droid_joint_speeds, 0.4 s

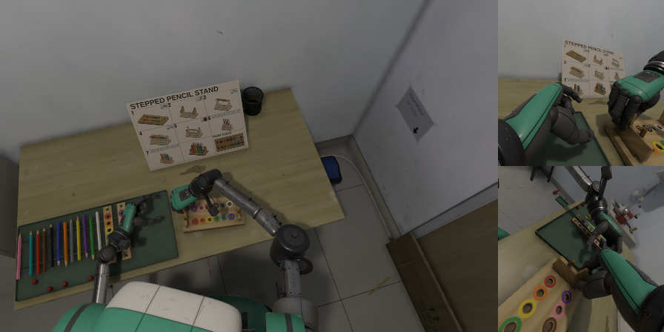R joints 71 8 -80 62 101 -62 -72, 479 119 809, 5 8 -100, -38 92 6, 2, tips 16 37 125, 21 55 127, 7 53 125, -13 49 122, -27 49 109. L joints -16 14 11 112 78 -30 -13, 474 224 826, 48 -68 -55, -87 -32 -37, 42, tips 15 -7 124, 15 -86 125, 6 -43 74, -10 -40 66, -21 -39 60. Torso joints 254. Base. Camera 116 -125 1937, 44 1 -90, 5 -100 1

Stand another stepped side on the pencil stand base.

[-0.04, -0.05, 0.01, -0.12, 0.02, -0.02, -0.10, 1.00, 0.000, 0.000, 0.000, 0.000, 0.000, 0.000, 0.000, 0.000, 0.000, 0.000, 0.000, 0.000, 0.000, 0.000, 0.000, 0.00, 0.00, 0.00, 0.00, 0.00, 0.00, 0.00, 0.56, 0.000, 0.000, 0.000, 0.000, 0.000, 0.000, 0.000, 0.000, 0.000, 0.000, 0.000, 0.000, 0.000, 0.000, 0.000, 0.000, 0.000, 0.000, 0.000]
